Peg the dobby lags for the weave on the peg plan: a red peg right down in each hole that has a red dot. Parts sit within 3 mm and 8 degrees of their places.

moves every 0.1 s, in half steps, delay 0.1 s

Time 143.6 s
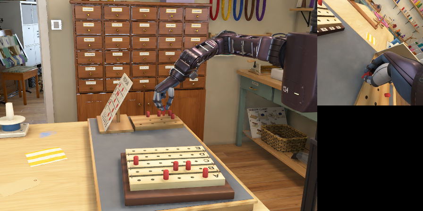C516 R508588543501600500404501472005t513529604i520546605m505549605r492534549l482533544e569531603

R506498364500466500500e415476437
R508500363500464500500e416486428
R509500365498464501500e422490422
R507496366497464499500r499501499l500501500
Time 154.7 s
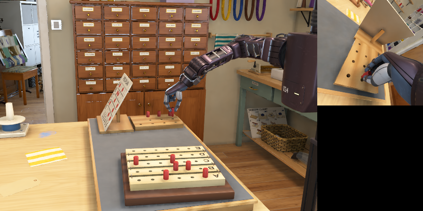C516 R517594576500600500400500505007t513529605i520549606m506548606r492533552l483533547e593536613

R469472367500468500500r500500498l500500498
R467488359500468500500
R467496356500468500500
R469498355500468500500m499494497r500501498l500501499
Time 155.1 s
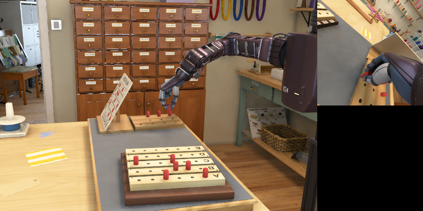C516 R510588550500600500402500483007t513529605i520549606m506548606r492533550l482533545e572534605

R469498355500468500500t499509497
R468500358500470500500t500510496i499496498l500501499
R468500358498468501500t500511496m500493497r500501499l500501499
R470500357498468501500t500512496i499495498
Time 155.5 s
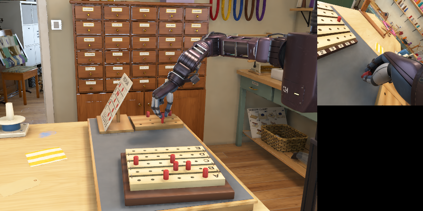C516 R503588517500600501409501459006t513529604i520549605m505547606r492534548l482534544e551534588

R471500358498468501500m500493496
R470500357498468501500r499501499
R470502361498472501500m499492496
R470508368498480501500
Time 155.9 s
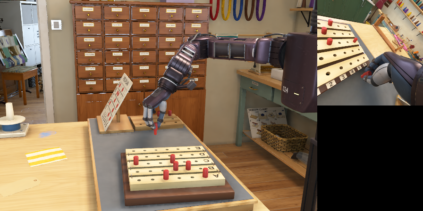C516 R498588493501600500418501442006t513529604i520549605m506547605r491535547l482535543e537534567

R477516393499488503500
R485522426e478486423
R492520462
hold
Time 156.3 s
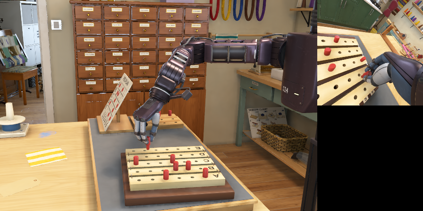C516 R493592473500600500423500436006t513529604i520549605m505547605r491536547l482535543e532533551

Rt499510497i499496499m500494497
R501498502500500500500t499508497i500497499r500501500
hold
hold
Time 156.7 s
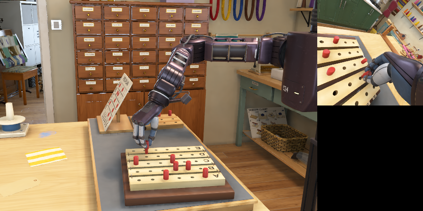C516 R493593473500600500423500436006t513529604i520550605m505546605r491536547l482535543e532534550

Rt500507498i499495498m500498499
Rt502506499i498493498m500502502
hold
R504498499
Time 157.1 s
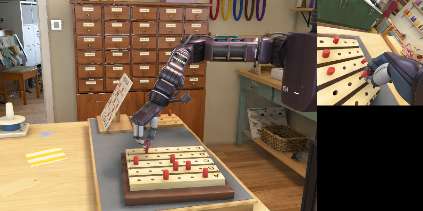C516 R493593473500600500423500436003t511531604i521551606m505543604r491536547l482535543e532534550

hold
Rt503505498i498492497
hold
hold
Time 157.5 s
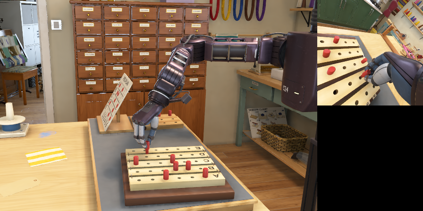C516 R493593473500600500423500436004t511531604i520550605m505543604r491536547l482535543e532534551

R502502499
R500506500t504507498i499494498m500500499
R498510501
R500512500
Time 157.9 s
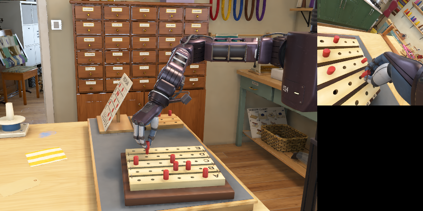C516 R493594473500600500423500436004t512530604i520550605m505544604r491536547l482535543e532534551

R502514499t502505499i499495499
R503514498t502504500i499496499r500499501l500500501
R503514498r500499502
R503514498t502504499l501499501
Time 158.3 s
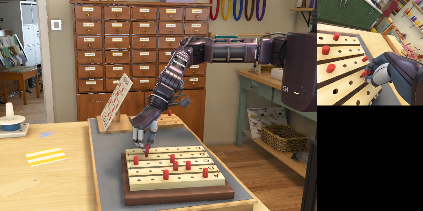C516 R493596473500600500423500436005t512530605i521551606m505544604r491536548l482535544e532536550

R502510499l501499501
hold
Rt502505498i499495498
R503502498t502507498i499494498m500499500
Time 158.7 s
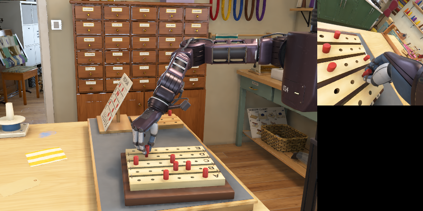C516 R493598474500600500423500436005t513530604i520550605m505544604r491535549l482534545e532537550

Rt502508498m500498500r500500499l500501499
R503500498t501504499i499497499m500499500
R502496499t500499500i499500500m500501500r500500501l500499500
R501490497t500497500i500502500m500504500r500500501l500499501
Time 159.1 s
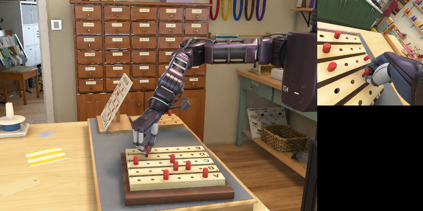C516 R493598474500600500423500436005t512529604i520551605m505543604r491535549l482534544e532537550

R501480497t500495500i500504500m500506500
R504472495
R506468491t500498500i500501500m500505501r500500501l501500501
R508474490m500504501r500500502l500500501
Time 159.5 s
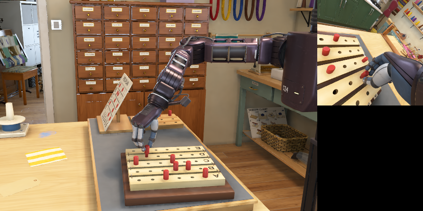C516 R493593473500600500423500436014t512525604i520555605m505549604r491535550l482534545e532534550

Rm500504501l500500501
R502494496r500500502l500500501
Rl500500501
Rt500505500i499495500m500496500r500499504l501499504
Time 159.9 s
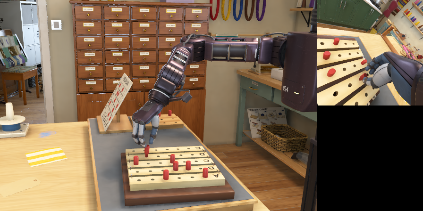C516 R493592472500600500423500436016t512525604i520554605m505553605r492535552l482534547e532533550

hold
Rt500505500i500494500m500496500
Rt500504500i500494500m500496500
Rt500504500i500494500m500496500
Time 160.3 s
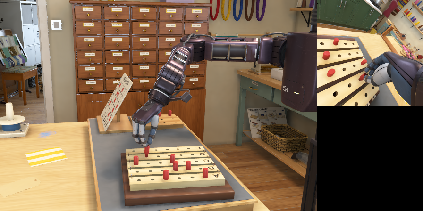C516 R493592472500600500423500436004t513531604i520547606m505548605r492534556l482533550e532533550

Rt500504500i500494499m500496500
Rt500505500m500496500
Rt500501500m501500500
R503500498t501506498i499496499m500498499r500500499l500500499
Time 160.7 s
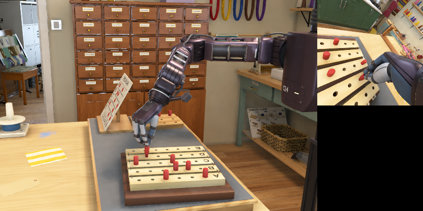C516 R493592472500600500423500436000t512534605i520542605m505544605r492534556l482533550e532533550

R503506498t501511496i498494498m500495498r500500497l500500498
R502512499t501512496i498494498m499494498l501500498
R501518502t501507498i499496499m500498499l501500498
R501526502r500500498l501500498
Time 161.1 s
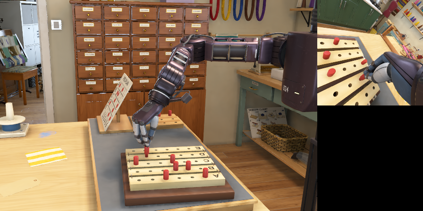C516 R493593473500600500423500436000t512536604i520541605m505542604r492534553l483533548e532534550

R500530500r500500498l500500498
R500530500r500500498
R502526499r500501498l500501499
R501522497
